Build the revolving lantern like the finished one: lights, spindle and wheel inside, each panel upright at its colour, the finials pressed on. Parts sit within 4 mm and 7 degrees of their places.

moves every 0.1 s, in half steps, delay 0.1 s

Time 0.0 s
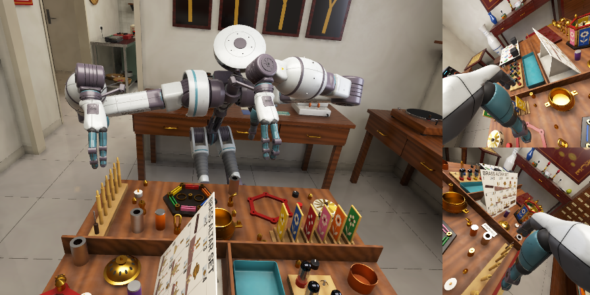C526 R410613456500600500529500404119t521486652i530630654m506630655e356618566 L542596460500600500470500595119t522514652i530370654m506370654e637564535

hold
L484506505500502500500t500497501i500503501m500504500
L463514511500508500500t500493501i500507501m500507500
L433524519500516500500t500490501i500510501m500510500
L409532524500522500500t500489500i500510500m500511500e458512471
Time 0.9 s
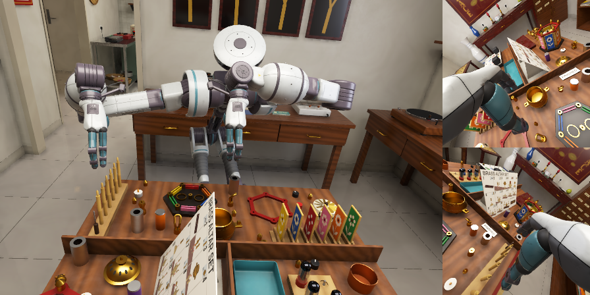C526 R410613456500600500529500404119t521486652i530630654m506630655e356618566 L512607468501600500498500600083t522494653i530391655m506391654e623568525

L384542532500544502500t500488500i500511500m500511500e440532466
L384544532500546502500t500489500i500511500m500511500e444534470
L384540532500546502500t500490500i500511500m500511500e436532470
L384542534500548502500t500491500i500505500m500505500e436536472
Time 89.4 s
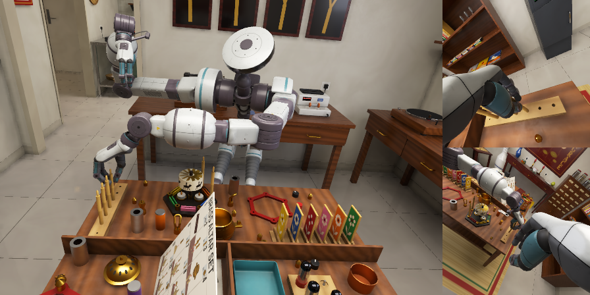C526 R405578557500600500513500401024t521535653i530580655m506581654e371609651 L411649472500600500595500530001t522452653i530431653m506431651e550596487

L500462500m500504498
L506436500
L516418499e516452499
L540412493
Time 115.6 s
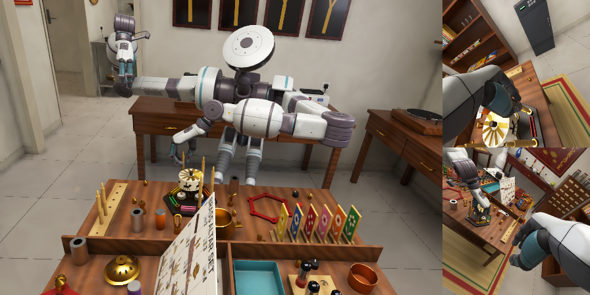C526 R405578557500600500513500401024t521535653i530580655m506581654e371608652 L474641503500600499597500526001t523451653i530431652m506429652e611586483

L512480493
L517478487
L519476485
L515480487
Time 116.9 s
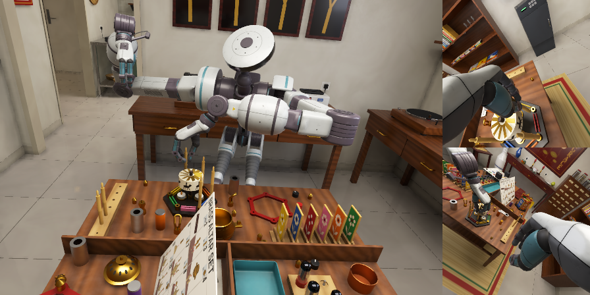C526 R405578558500600500513500401024t521535653i530580655m506581654e371608652 L476638502500600499597500526001t523451653i530431652m506429652e613585483

L489514511
hold
hold
hold
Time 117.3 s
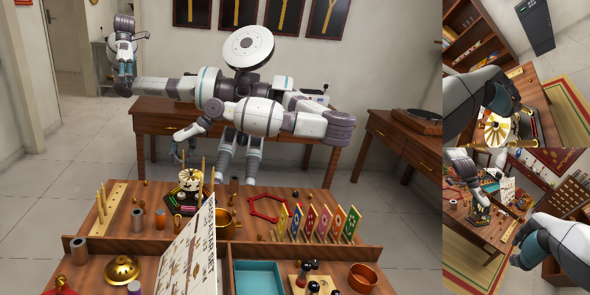C526 R405578558500600500513500401024t521535653i530580655m506581654e371608652 L474640503499600498597501526001t523451653i530431652m506429652e612586483

hold
hold
L500502500
L500504500498500500500
L500508500
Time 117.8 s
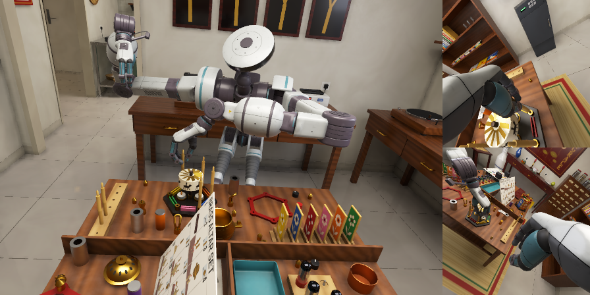C526 R405578558500600500513500401024t521535653i530580655m506581654e371608652 L474640503499600498597501526001t523451653i530431652m506429652e612586483

L500510500
L500512500
L500510500
L500510500
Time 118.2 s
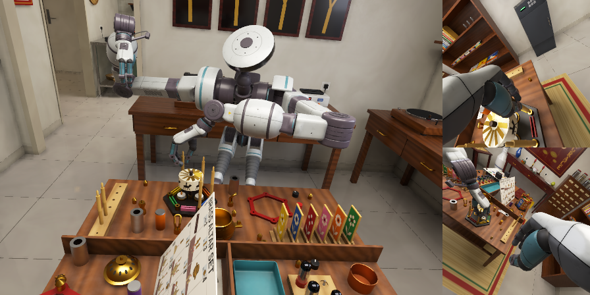C526 R405578557500600500513500401024t521535653i530580655m506581654e371608652 L474643503499600497597501526001t523451653i530431652m506429652e612588483

L500512500
L500512500
L500512500
L500510500
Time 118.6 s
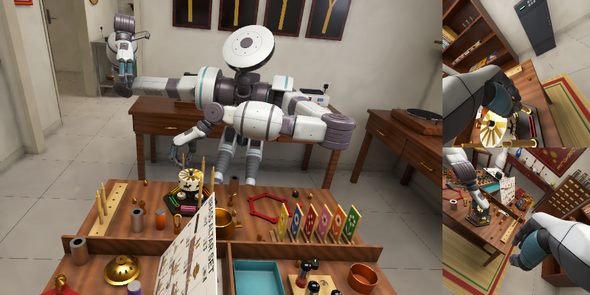C526 R405578557500600500513500401024t521535653i530580655m506581654e371608652 L474645503499600497597501526001t523451653i530431652m506429652e612589483

L500510500
L500506500
L500504500
hold
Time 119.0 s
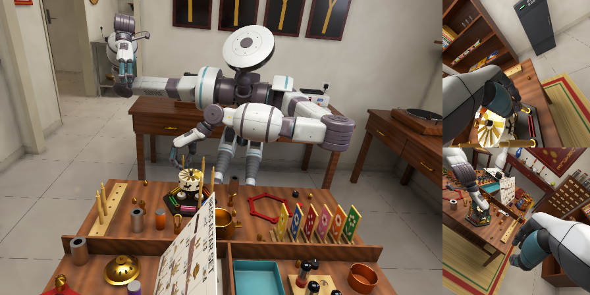C526 R405578557500600500513500401024t521535653i530580655m506581654e371608652 L474646503499600497597501526001t523451653i530431652m506429652e612590483

hold
Lt500494498i500502499m500502499
L498498498t500498500i500501500m500501500
Lt500501500i500499500m500499500
L498498500
L498498500t500501500i500499500m500499500
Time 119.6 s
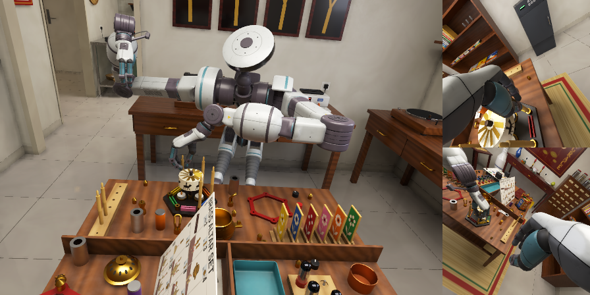C526 R405578557500600500513500401024t521535653i530580655m506581654e371608652 L473646503499600497597501526003t523452653i530430652m506428652e611590483

Lt500501500i500499500m500499500
Lt500503500i500497500m500497500
Lt499509500i500491501m500492501
Lt499510500i500489502m500491502
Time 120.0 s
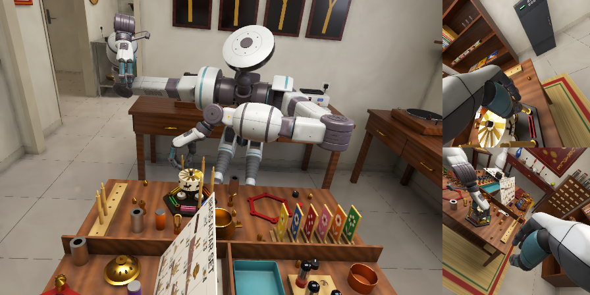C526 R405578557500600500513500401024t521535653i530580655m506581654e371608652 L473646503499600497597501526008t523455653i530428652m506425652e611590483

Li500492502m500494502
Lt499504500i499497501m500499501
L500488500i499501500
L500464500m500502500e500472502
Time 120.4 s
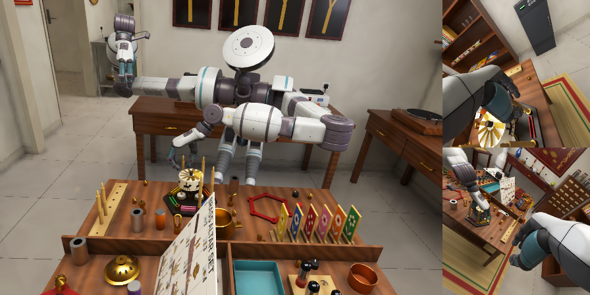C526 R405578557500600500513500401024t521535653i530580655m506581654e371608652 L473646503499600497597501526025t522464653i530419654m506419654e611590483

L500436500i500501500m500501500e500456504
L500414500e500446506
L494412496e492448507
L481426485
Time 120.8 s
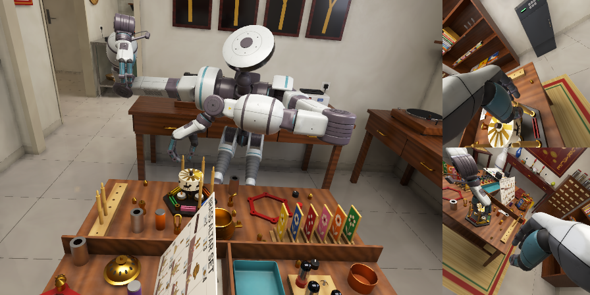C526 R405578557500600500513500401024t521535653i530580655m506581654e372608652 L473632503499600497597502526024t521464653i530420654m506420654e611580484

L460450467
L432472442502498500500
L411486426e421496493
L400494418e410498496
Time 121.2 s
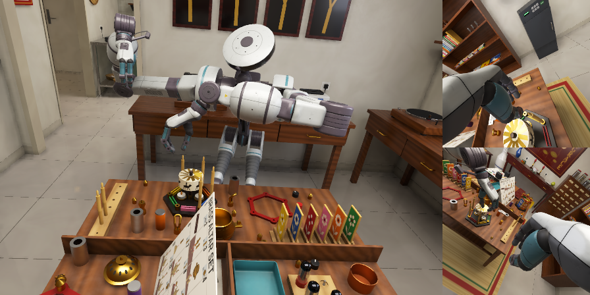C526 R405578558500600500513500401024t521535653i530580655m506581654e371608652 L463622495499600498596501527024t521464653i530420654m506420654e600577483

L398498417500498500500
L396494415
L398504415500496500500e400512507
L398504415e395512511
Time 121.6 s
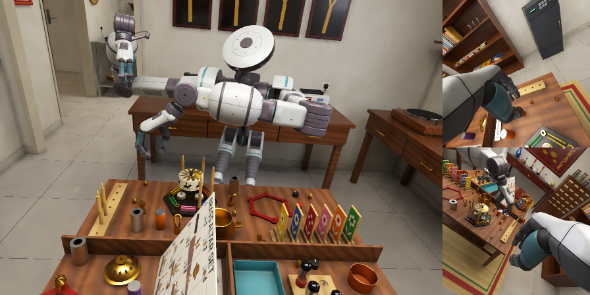C526 R405578558500600500513500401024t521535653i530580655m506581654e371608652 L443622477500600499596500527024t521464653i530420654m506420654e580579483

L396502415e393512517
L398506415498498502500e385518522
L402504418e390512529
L415516430498498502500
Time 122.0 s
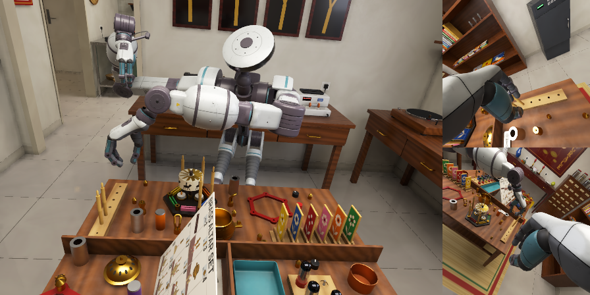C526 R405578557500600500513500401024t521535653i530580655m506581654e371608652 L423622460501600501596499529024t521464653i530420654m506420654e557582487

L434528446498498502500
L460544467
L481542483
L495526492
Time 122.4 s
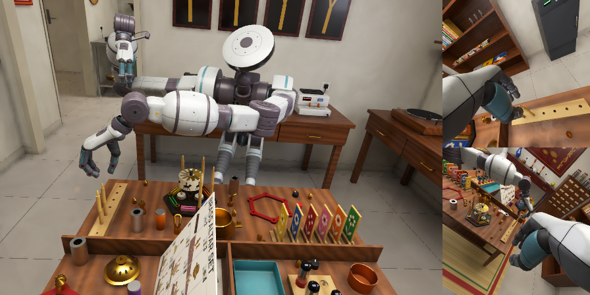C526 R405579558500600500513500401024t521535653i530580655m506581654e371608652 L412629450501600501596499530024t521464653i530420654m506420654e544587491

hold
hold
hold
hold
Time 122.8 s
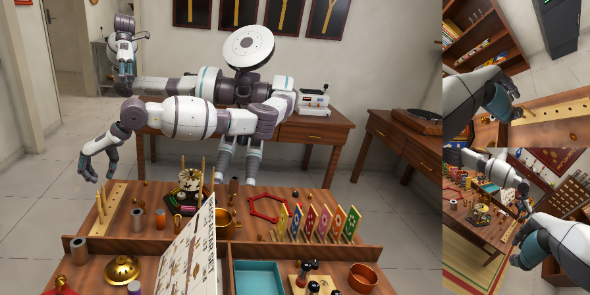C526 R405578558500600500513500401024t521535653i530580655m506581654e371608652 L412630450500600500595500530024t521464653i530420654m506420654e544588490

hold
hold
hold
L502520502
L502544502
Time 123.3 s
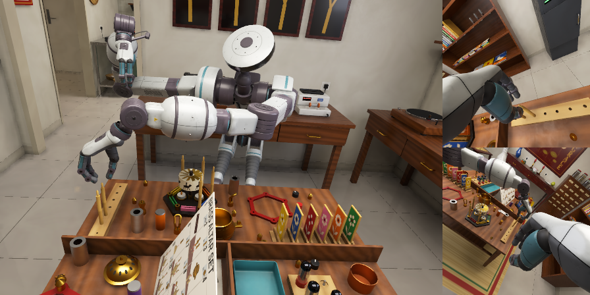C526 R405578558500600500513500401024t521535653i530580655m506581654e371608652 L412631450500600500595500530024t521464653i530420654m506420654e545588490

L502570500
L500576498
L500568500
L500548502
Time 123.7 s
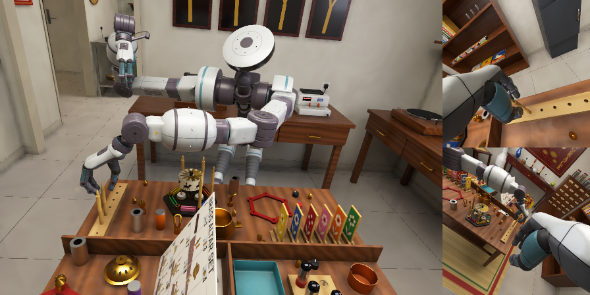C526 R405579557500600500513500401024t521535653i530580655m506581654e371608652 L412646450500600500595500530024t521464653i530420654m506420654e546597490

L500524500
hold
hold
hold
Lt500497500i501503500m499503500
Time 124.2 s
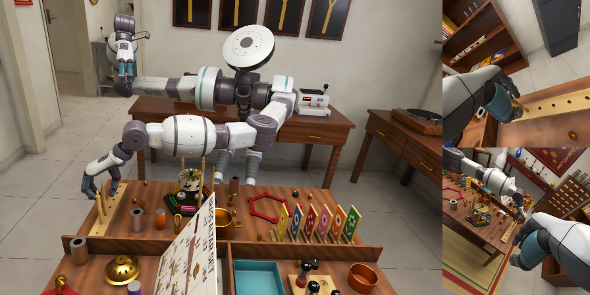C526 R405578558500600500513500401024t521535653i530580655m506581654e371608652 L412649450500600500595500530024t521464653i530420654m506420654e546599490

Lt500496500m500505498
Lt500496500i501504499m500505498
Lt500495500i500504499m500505498
Lt500495500i500504499m500504499
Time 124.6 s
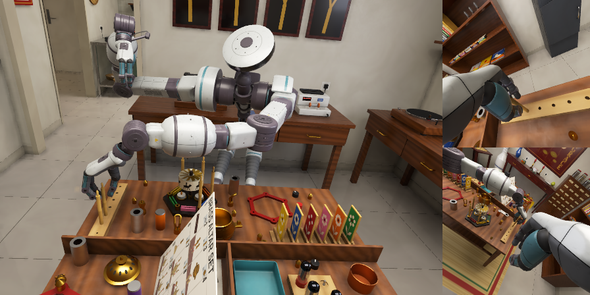C526 R405578558500600500513500401024t521535653i530580655m506581654e371608652 L412649450500600500595500530015t522460653i531424654m506425652e546599490

Lt501495500m500504499
Lt501494499i500503499m500504499
Lt501494499i500503500m500504499
Lt501494499i500503500m500504499
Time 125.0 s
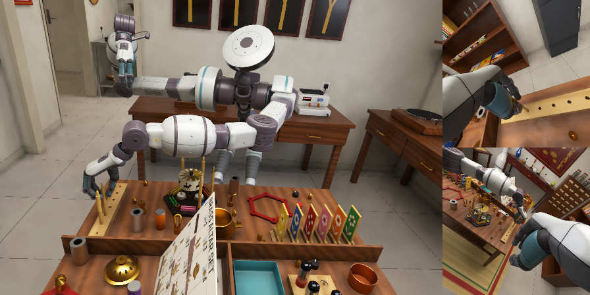C526 R405578557500600500513500401024t521535653i530580655m506581654e371608652 L412649450500600500595500530004t522454653i531428653m506430651e546599490

Lt500494499m501504499
Lt500493498i499504499m501504498
Lt499492498i499505498m501504498
L500498500i499506498m500505498
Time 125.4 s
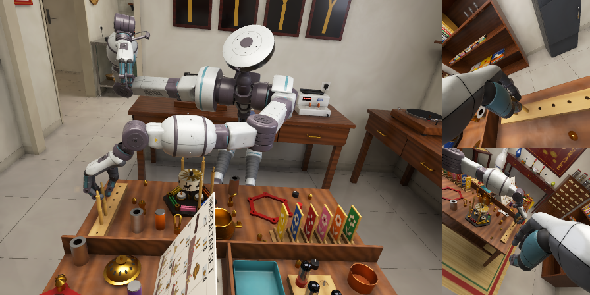C526 R405578558500600500513500401024t521535653i530580655m506581654e371608652 L412649450500600500595500530002t523452653i530428653m506432651e546599490

L500484500
L502462500t500492497i499504498m500503498
L506438502
L518424505500504500500
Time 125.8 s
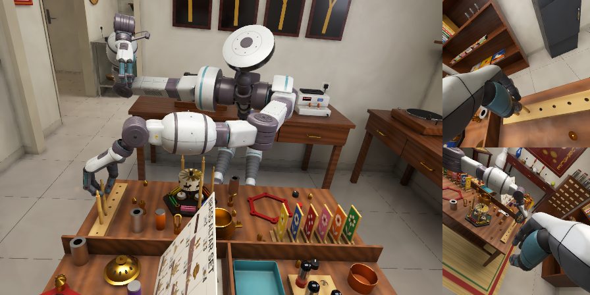C526 R405579557500600500513500401024t521535653i530580655m506581654e371608652 L412642450500600500595500530001t523452653i530428653m506432650e546596489

L545426511500508500500e549460483
L575436515500512500500
L604452521500516500500
L620472526500518500500e622498466
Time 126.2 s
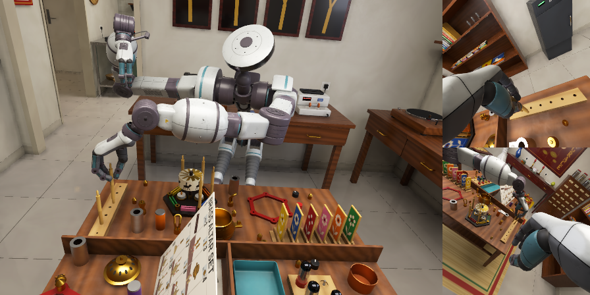C526 R405579558500600500513500401024t521535653i530580655m506581654e372608652 L425629453499600499597501522001t523451652i530428653m506432650e561590485

L628488528502520498500e633506473
L630496527502520498500e627512479
L630500527502520498500e625518488
L626506528504518498500e620520494
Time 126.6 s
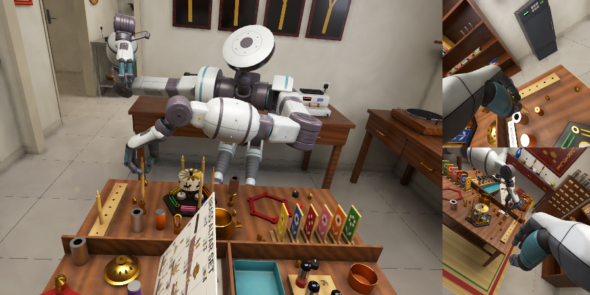C526 R405579558500600500513500401024t521535653i530580655m506581654e371608652 L451627459499600498600501509001t523451652i530428653m506432650e588591481

L610516525504514498500e606522501
L590528520504510498500e586526504
L555538512502506498500e554526504
L524544506502504498500e526526502
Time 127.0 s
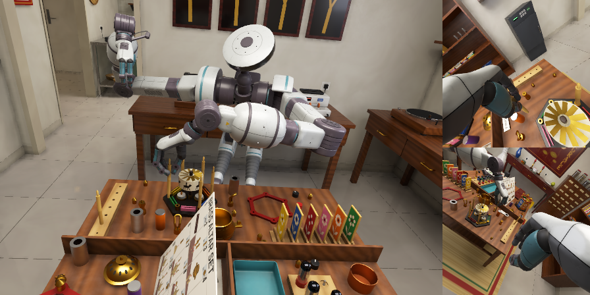C526 R405578558500600500513500401024t521535653i530580655m506581654e372608652 L470631464499600499600501502001t523451652i530428653m506432650e606596482

L504530502
L500512500
L500500500
hold
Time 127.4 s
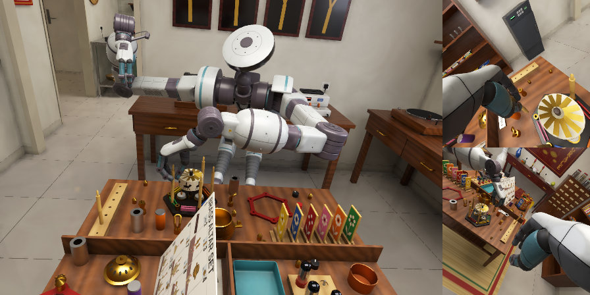C526 R405578557500600500513500401024t521535653i530580655m506581654e371608652 L470635464500600499600500501001t523451652i530428653m506432650e606598482

hold
hold
hold
Re497504492 L508510503504500500500
L516518505508500499500
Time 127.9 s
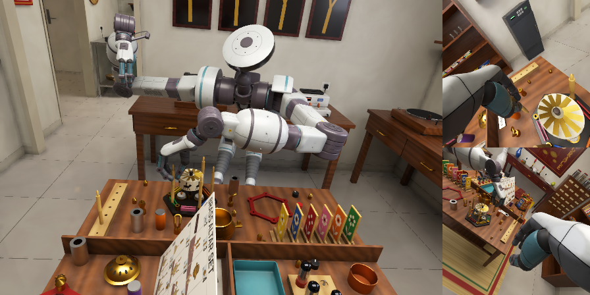C526 R405578558500600500513500401024t521535653i530580655m506581654e371608652 L471635464500600500600500501001t523451652i530428653m506432650e607599482

L520524505512500499500
L518516505510500499500
L512514505
L504506504502500500500
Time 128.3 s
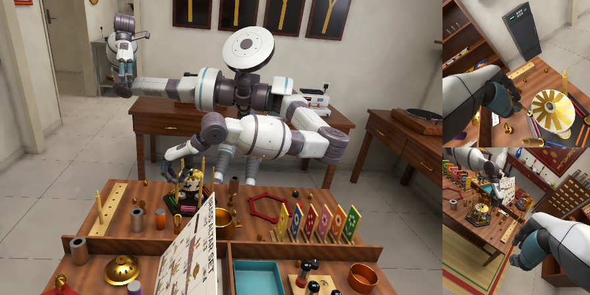C526 R405578557500600500513500401024t521535653i530580655m506581654e371609651 L474640466500600506600499501001t523451652i530428653m506432650e610603482

hold
hold
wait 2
L502502498
L502504498500500502500
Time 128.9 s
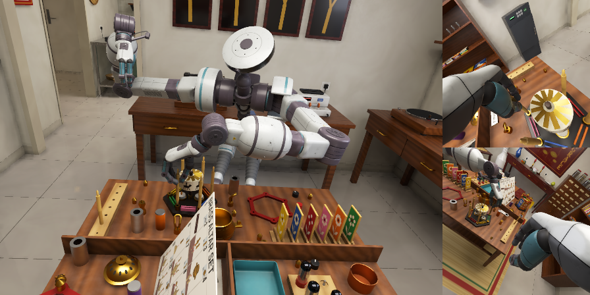C526 R405578557500600500513500401024t521535653i530580655m506581654e371609651 L474640466500600507600500501001t523451652i530428653m506432650e610603482

L502508498
L500510500
L500512500
L500512500
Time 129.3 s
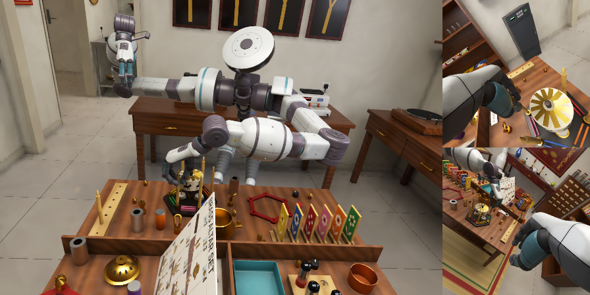C526 R405578557500600500513500401024t521535653i530580655m506581654e371609651 L474641466500600507600500501001t523451652i530428653m506432650e610605482

L500512500
L500510500
L500510500
L500512500
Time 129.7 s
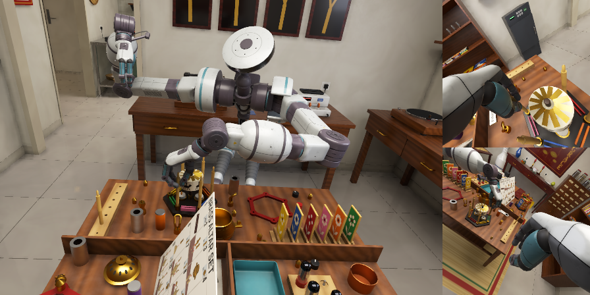C526 R405578557500600500513500401024t521535653i530580655m506581654e371609651 L474644466500600507600500501001t523451652i530428653m506432650e610606482

L500512500
L500512500
hold
hold
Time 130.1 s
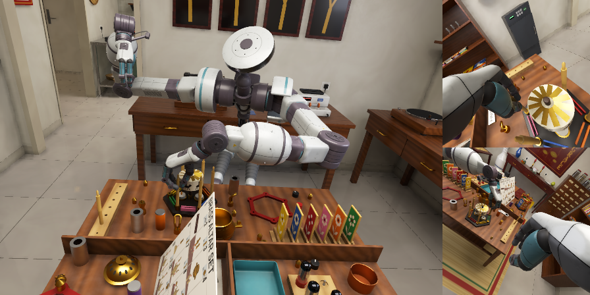C526 R405578557500600500513500401024t521535653i530580655m506581654e371609651 L474646466499600507600501501000t523451652i530428653m506432650e610607483

L500500500
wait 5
L498500500t500496498i500503499m500502499
Lt500499500i500501500m500501500
L496498500t500501500i500499500m500499500
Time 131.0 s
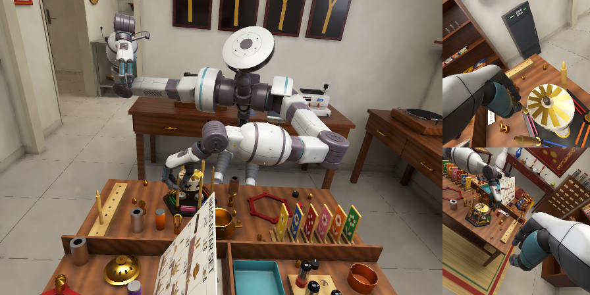C526 R405578558500600500513500401024t521535653i530580655m506581654e371609651 L474646466500600507600500501001t523452652i530428653m506432650e610607482

hold
Lt500501500i500499500m500498500
Li500499500
Lt500504500i500496500m500495500
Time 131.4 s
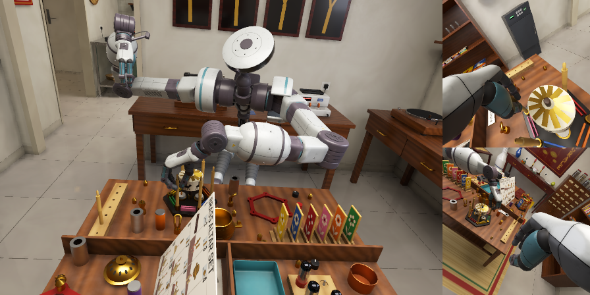C526 R405578557500600500513500401024t521535653i530580655m506581654e371609651 L474646466500600507600500501005t523453653i530426653m506431650e610607482

Lt499511500i500491501m500490502
Li500491501m500489503
Li500495501m500494503
hold
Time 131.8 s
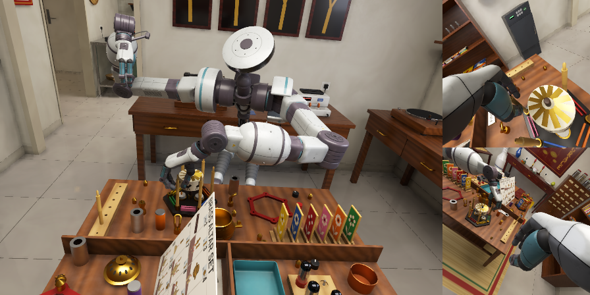C526 R405578557500600500513500401024t521535653i530580655m506581654e371609651 L474646466500600507600500501024t522463653i530418654m506420653e610607482

L498484500i500501500
L498458500t499500501i500502501m500500501
L498430500
L500410500i500502500e492452497
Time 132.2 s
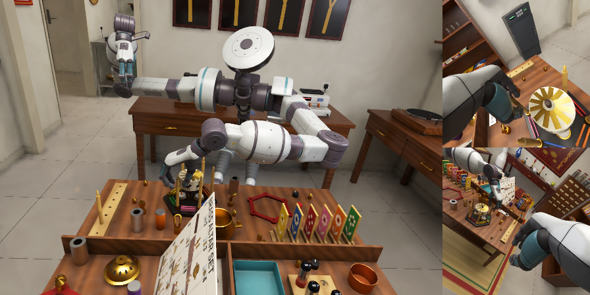C526 R405578557500600500513500401024t521535653i530580655m506581654e371609651 L474640466500600507600500501025t522464653i530418655m506419654e609604482

L492412495500496500500e486448497
L475428488500492500500e470452496
L444454478498482498500
L414474466498472498500
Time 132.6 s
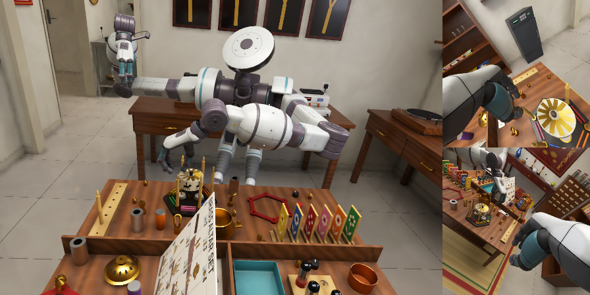C526 R405578558500600500513500401024t521535653i530580655m506581654e371609651 L470624464499600507600501504024t521464654i530420654m506419655e603594481

L391490457496462498500
L381500452496454498500e394460505
L376500450494450498500e385456512
L376500450492448499500e379456520
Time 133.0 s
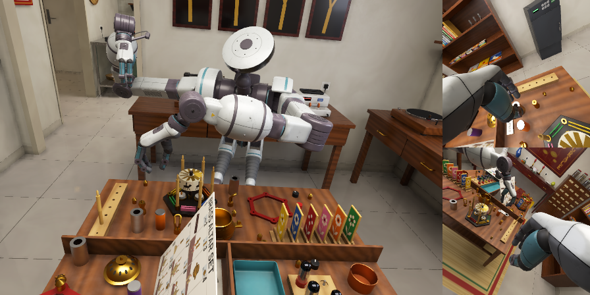C526 R405578557500600500513500401024t521535653i530580655m506581654e371608651 L449622455500600506595498532024t521464654i530420654m506419655e581587481

L376502450492450501500e369464527
L376504450492452501500e362468537
L387512453494456500500
L399520461494464498500
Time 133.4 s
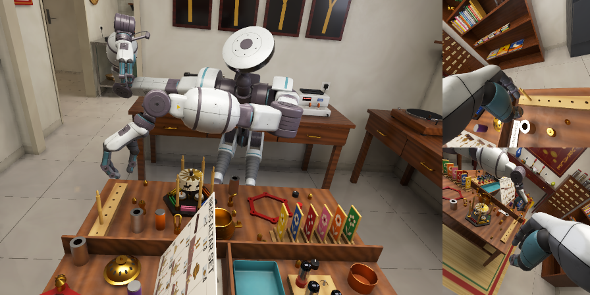C526 R405578557500600500513500401024t521535653i530580655m506581654e371608651 L425622444500600503579498562024t521464654i530420654m506419655e553581488

L428532469494476500500
L457544483494486500500
L483540489
L496522496
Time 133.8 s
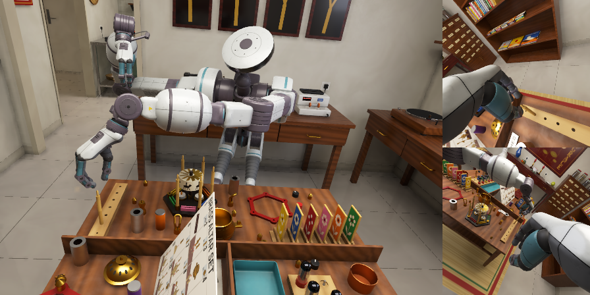C526 R405579558500600500513500401024t521535653i530580655m506581654e371609651 L412629439501600501568499573024t521464654i530420654m506419655e539584493

hold
hold
hold
hold
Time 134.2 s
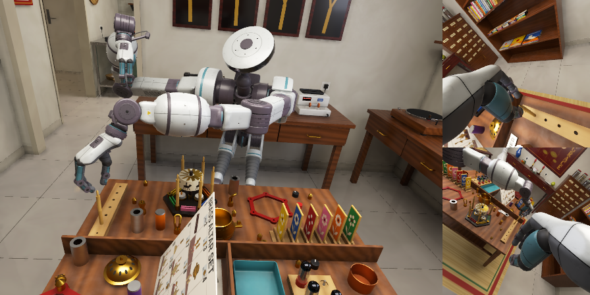C526 R405578558500600500513500401024t521535653i530580655m506581654e371609651 L412630438500600500568500573024t521464654i530420654m506419655e539584493

hold
L500522500500498500500
L500544502e508516497
L500568502500498502500e510526493
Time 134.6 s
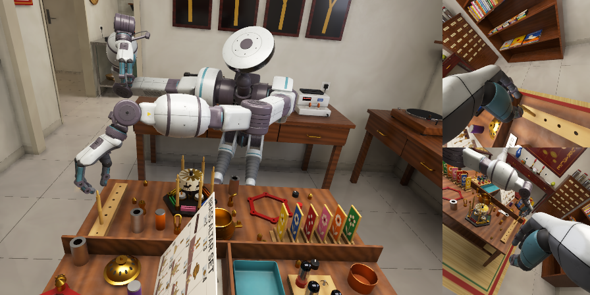C526 R405578558500600500513500401024t521535653i530580655m506581654e371609651 L412635438500600500568500574024t521464654i530420654m506419655e539586493

L500574500
L500570500500500500500
L500550500
L500526500
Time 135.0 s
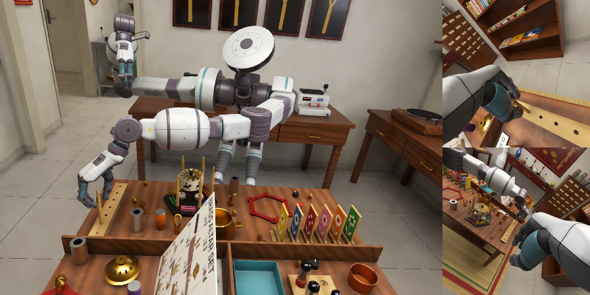C526 R405579557500600500513500401024t521535653i530580655m506581654e371608651 L412648438500600500567500574024t521464654i530420654m506419655e540593492

hold
hold
Lt500496500i500503500m500503500
Lt500494500i501504500m500505498
Lt500494500i501504500m500506498
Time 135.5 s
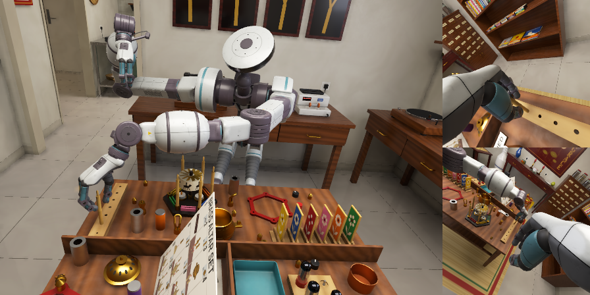C526 R405578558500600500513500401024t521535653i530580655m506581654e371608651 L412649438500600500567500574021t521462654i530421655m506421655e540593492

Lt501493499i500505499m500505498
Lt501492499i500506499m500505499
Lt501492498i500506498m500504498
Lt501493498i500505498m500504498
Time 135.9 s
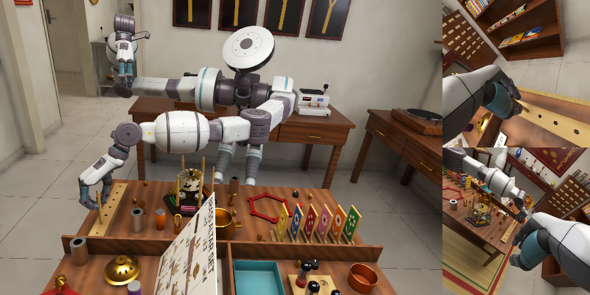C526 R405578558500600500513500401024t521535653i530580655m506581654e371608651 L412649438500600500567500574006t522454653i530428654m506428652e540593492

Lt501492498i499506498m500505498
Lt501492498i499505498
Lt500492498i499505498m501504499
Lt500491497i499505498m501504499
